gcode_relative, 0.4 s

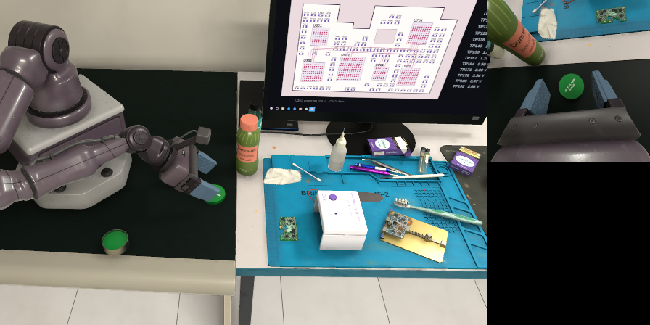R 263 165 52, 47 59 -66, 78 -62 0, 72. Camera 765 -265 717, -50 53 -68, 71 70 3

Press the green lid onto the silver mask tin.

G91 G1 X8.0 Y8.8 Z-21.9 A0.0 B0.0 C0.0 S66.1
